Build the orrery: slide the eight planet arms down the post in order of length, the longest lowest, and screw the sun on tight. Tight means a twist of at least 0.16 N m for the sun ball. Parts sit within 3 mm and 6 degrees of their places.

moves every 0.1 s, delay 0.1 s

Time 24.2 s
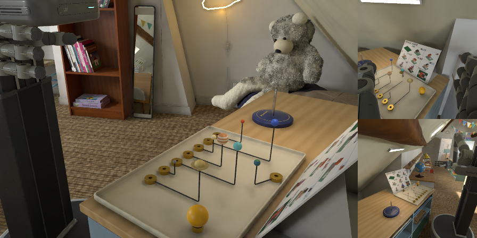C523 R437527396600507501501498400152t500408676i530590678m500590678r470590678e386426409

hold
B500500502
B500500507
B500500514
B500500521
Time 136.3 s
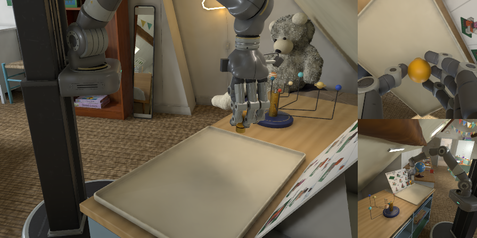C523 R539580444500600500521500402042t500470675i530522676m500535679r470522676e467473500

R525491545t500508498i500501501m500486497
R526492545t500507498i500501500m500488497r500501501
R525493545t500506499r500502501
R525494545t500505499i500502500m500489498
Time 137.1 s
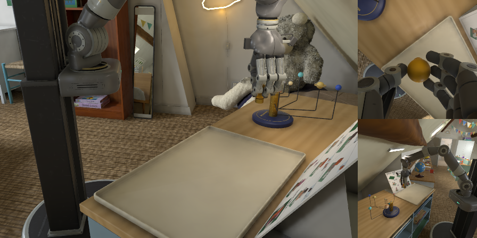C523 R561574485500600500521500402042t500469676i530524677m500535679r470524677e474471517

R524499545e512508513
R525499545
R526500545t500508498i500499500m500487497r500499500
R526500546t500511497i500498499m500486497r500498499
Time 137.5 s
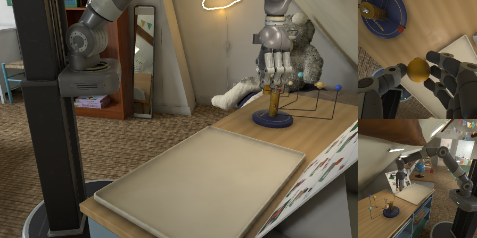C523 R573573505500600500520500402042t500468676i530524677m500534679r470525677e480475524

R525500546t500513496i500497499r500497499
R525501544t500512497
R524503543t500511497i500499500m500485496
R521505539t500510497
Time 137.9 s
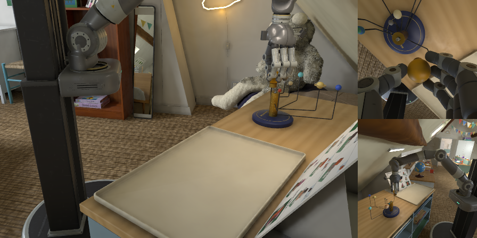C523 R584574525500600500521500402042t500470675i530522676m500535679r470523676e488482532

R514507526t500509498m500487497r500501500
R508509513t500508498i500501500
R503506504t500507498
Ri500501501
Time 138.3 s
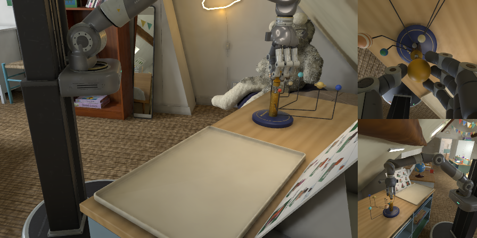C523 R591577538500600500521500402042t500470676i530522676m500535679r470523676e494489538

Rm500486497
hold
R500501500
R499504502
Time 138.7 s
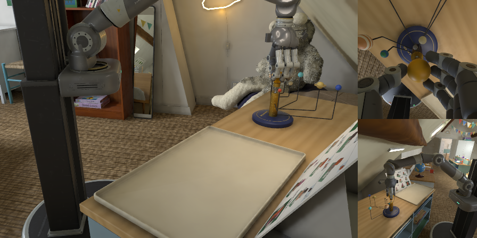C523 R591577538500600500521500402042t500469676i530523677m500535679r470523676e494489538

R498508503
R498509503
R499509501
R500508500
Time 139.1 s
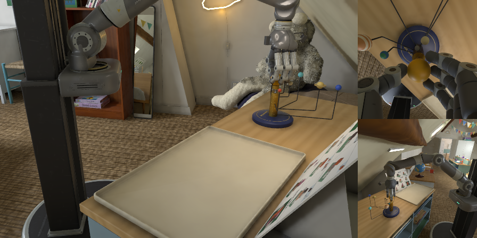C523 R590580539500600500521500402042t500469676i530523677m500534679r470523676e494489538

R500509500
hold
Rt500509498m500486497
Rt500511498i500499499m500485497r500499500
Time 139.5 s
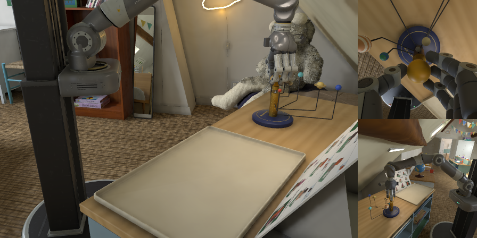C523 R590581539501600500521500402042t500469675i530523677m500534679r470523676e494490538

R500507498i500498499
hold
R499504498r500499500
R500501498
R501499498
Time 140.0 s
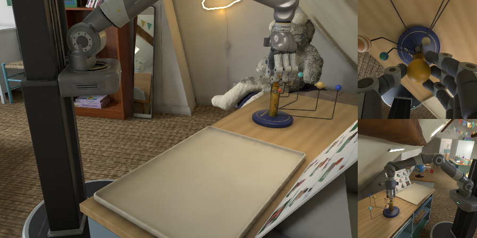C523 R590581539501600500521500402041t500469675i530522676m500534679r470522676e494489538

R501497498t500509498i500501500m500487497r500501500
R501497498t500508498m500487497
Rt500506499i500502501m500488497r500502501
R501502501
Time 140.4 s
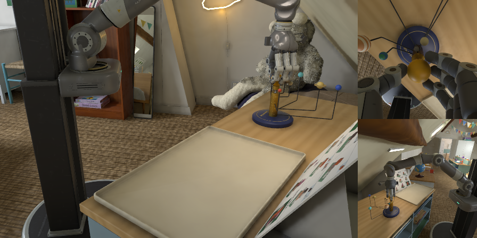C523 R591580539500600500521500402042t500470676i530522676m500535679r470523676e494490538

R500504501t500505499r500502501
R500505500i500501500
R500506500t500505499i500501500m500489498
R500507500m500490498r500501500
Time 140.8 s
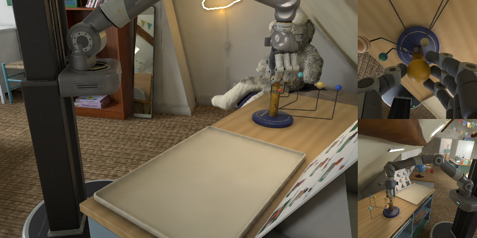C523 R591581539500600500521500402042t500469676i530523677m500534679r470524677e494490538

R499508500i500501500
Rt500507498m500488497
hold
Ri500499500r500499500
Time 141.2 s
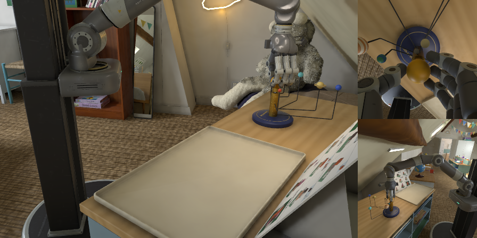C523 R591583539500600500521500402042t500468676i530525677m500534678r470525677e495491538

Rt500508498
Rt500506499m500491499
Rt500502500i500501500m500497500r500501500
R500500500t500499500i500502500m500501500r500502500
Rt500498500i500503500m500502500r500503500
R499497499t500496500i500504500m500503500r500504500
R499488498t500495500i500506500m500504500r500506500
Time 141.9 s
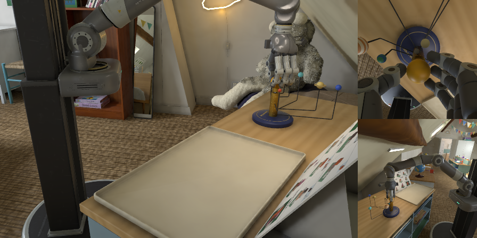C523 R591583539500600500521500402046t500466676i530526677m500536679r470527677e495491538

R499482497500499500500t500494499i500509500m500505499r500509500
R499488498500493500500t500496500i500508501m500501500
R499497500500484500500t500498500m500498500r500505501
R500500501500469500500
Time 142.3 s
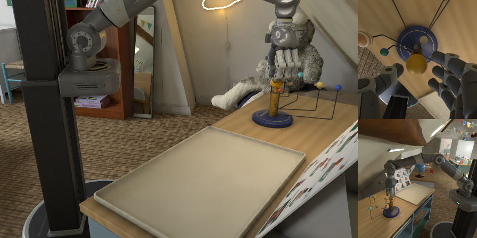C523 R591578538500600500529500404055t500461676i530535678m500539678r470535677e494489538

R500500500500456500500
R500500499500451500500i500501500e501502487
R500500500500450500500
R500500500500451500500
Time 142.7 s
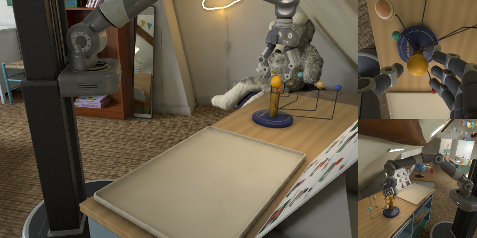C523 R591578538500600500582500443053t500461676i530536678m500537679r470537678e494489534

R500500500500451500500
R500500500500450500500
R500500500500450500500
R500500500500450500500
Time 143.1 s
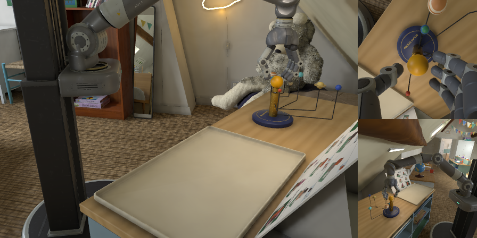C523 R591578538500600500599500516053t500461676i530537678m500537679r470537678e494490530

R500500500500451500500
R500500500500451500500
R500500500500450500500
R500500500499450500500
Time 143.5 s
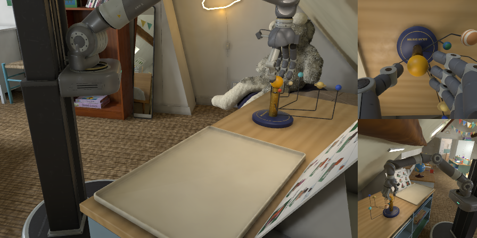C523 R591578538500600500560500580053t500461676i530537678m500537679r470537678e494491527

R500501500500450500500e501504490
R499501500500451500500
R500500499500451500500
R500499500500450500500
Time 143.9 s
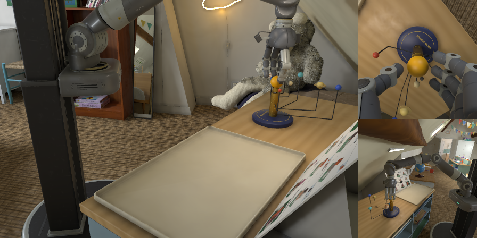C523 R590578538500600500487500599053t500461676i530537678m500537679r470537678e494492523

R500500501500450500500
R500500500500450500500
R500500500500455500500
R500500500500470500500
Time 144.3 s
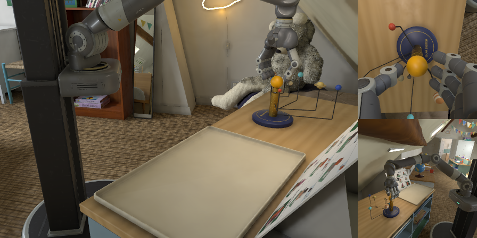C523 R591578538500600500422500562053t500461676i530537678m500537679r470537678e495493521

R500500500500485500500
R500500500500491500500
R500500500500492500500e500502495
R499501500500492500500e501505490
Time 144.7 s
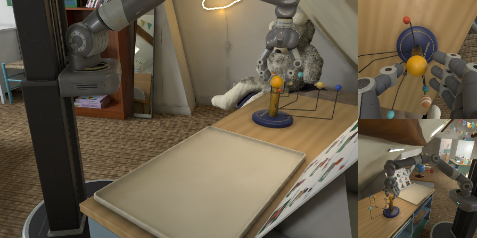C523 R591578538500600500408500540053t500461676i530537678m500537679r470537678e495494520

R499501500500492500500e501509486
R499502502500493501500e504517480
R500500500500495500500e505523474
R501499498500497499500e503518480
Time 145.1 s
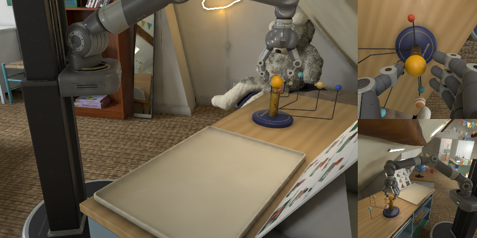C523 R590578539499600500404499529053t500461676i530537678m500537679r470537678e496498513

R501499498
R500499500
R500500501
Rt500503500i500497500m500497500r500497500
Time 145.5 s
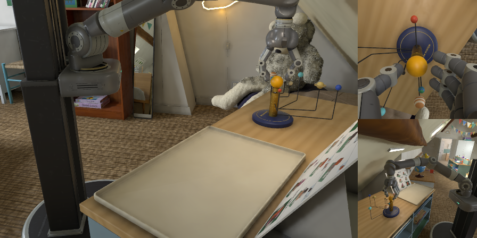C523 R590578538500600500404500528053t500461676i530537678m500537679r470537678e496503508

Rt500512500i500489500m500488500r500489500
Rt500513500i500488500m500487500r500487500
Rt500502500i500499500m500499500r500499500
Rt500505498i500498499m500497499r500497499
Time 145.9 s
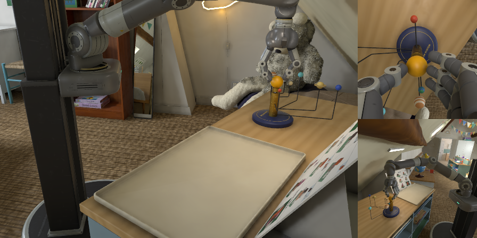C523 R591578538500600500404500528034t500470676i530527678m500527679r470527678e496503508

Rt500505498i500498499
Rt500506498m500496499r500496499
hold
R500499500500501500500t500504499m500497499
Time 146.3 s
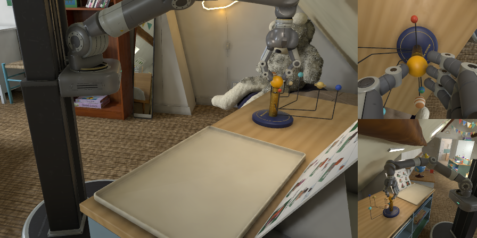C523 R591578538500600500404500528032t500471675i530526677m500527678r470525677e496503508

R500500500500513500500
R499500500500527500500
R499500500500538500500i500499500
R500500500500544500500e499494506
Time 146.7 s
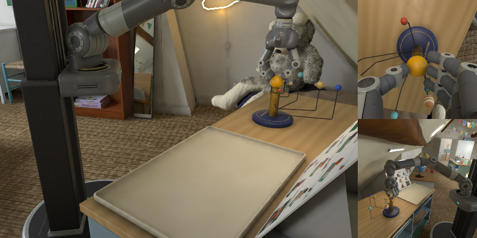C523 R591578538500600500416500554031t500473675i530526677m500527678r470525677e496502509

R500501500500546500500e498486515
R500501500500548500500m500497500e497481522
R500500500500549500500t500502500
R500500500501549500500
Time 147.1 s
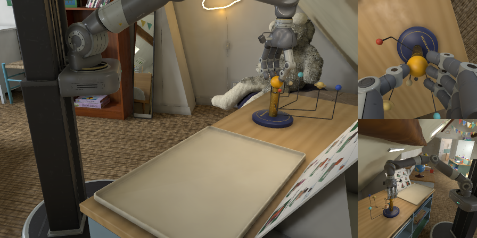C523 R591578538500600500473500596030t500473675i530525677m500527678r470525677e495497515

R500500499501549500500m500496499
R500501499500549500500i500499500r500499500
R500501499499548500500t500502500
R500501499500548500500m500495499
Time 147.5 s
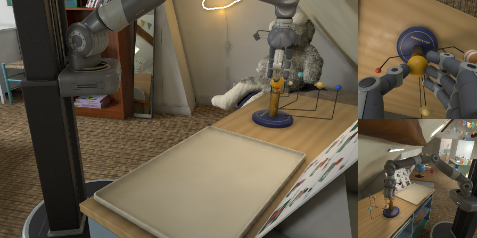C523 R590578538500600500546500589030t500474675i530524677m500527678r470524677e495494518

R500501499500549500500
R500501498500549500500r500499500
R500501498500549500500
R500501498500549500500i500499500
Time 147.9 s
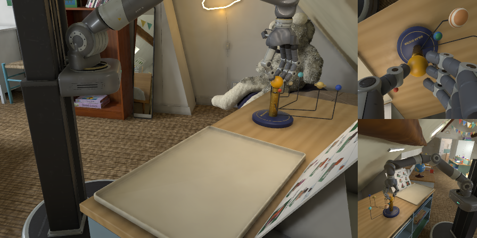C523 R591578538500600500594500533030t500474675i530524677m500527678r470523677e494493521

R500501498500549500500m500494498e500499504
R500501498500549500500
R500501498500548501500t500502499m500494499
R499501499500548501500t500503499
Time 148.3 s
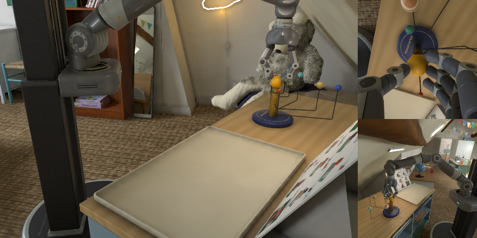C523 R591578538500600500591500460029t500474675i530523677m500526678r470523677e494492524

R500501501500549500500m500497500
R500501501500549500500
R500501501500548500500e500498506
R500501500500549500500
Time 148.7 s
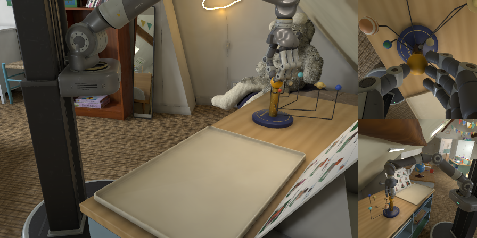C523 R590578538500600500539500408028t500474675i530523677m500525678r470523677e494491528

R500501500500550500500
R501502500500551500500
R501502500500551500500
R501501499500551500500e501500507
